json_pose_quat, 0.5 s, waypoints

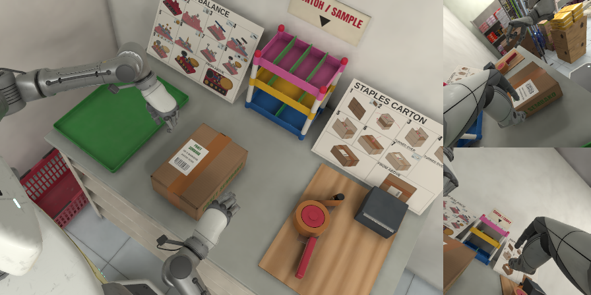R 485 -86 1036, 82 4 -58, 58 3 82, 13, tips 15 30 134, 16 72 135, 7 46 80, -11 44 71. L 555 228 1021, 1 -2 -100, -4 100 -2, 16, tips 15 -28 134, 16 -73 135, 7 -47 80, -11 -43 71. Base. Camera 123 -284 2024, 42 28 -86, 64 -76 6
{"right": {"position": [0.485, -0.086, 1.036], "rotation": [0.318, 0.613, 0.642, 0.332], "gripper": 0.013, "thumb": [0.015, 0.030, 0.134], "index": [0.016, 0.072, 0.135], "middle": [0.007, 0.046, 0.080], "ring": [-0.011, 0.044, 0.071]}, "left": {"position": [0.555, 0.228, 1.021], "rotation": [0.004, -0.022, 1.000, -0.008], "gripper": 0.016, "thumb": [0.015, -0.028, 0.134], "index": [0.016, -0.073, 0.135], "middle": [0.007, -0.047, 0.080], "ring": [-0.011, -0.043, 0.071]}, "base": [0.000, 0.000, 0.000]}

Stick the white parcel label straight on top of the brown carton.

{"right": {"position": [0.485, -0.087, 1.035], "rotation": [0.318, 0.616, 0.641, 0.330], "gripper": 0.014, "thumb": [0.015, 0.028, 0.134], "index": [0.016, 0.071, 0.135], "middle": [0.006, 0.047, 0.080], "ring": [-0.011, 0.044, 0.072]}, "left": {"position": [0.565, 0.260, 1.039], "rotation": [0.002, -0.022, 1.000, -0.006], "thumb": [0.015, -0.029, 0.134], "index": [0.016, -0.074, 0.136], "middle": [0.006, -0.047, 0.080], "ring": [-0.011, -0.043, 0.072]}}
